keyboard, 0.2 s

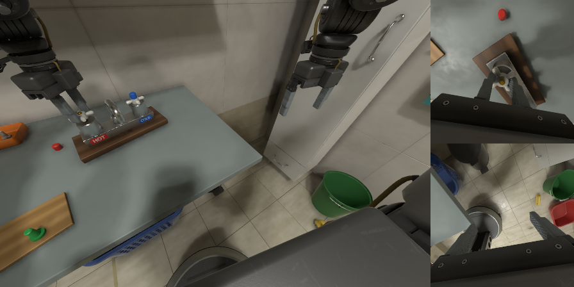R 251 224 367, 0 100 0, 95 0 31, 110. L -380 229 342, 0 100 0, 1 0 100, 33. Base. Head -18 45. Camera 343, 0 71 70, 100 0 0

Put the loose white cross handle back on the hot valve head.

L> f5 x14
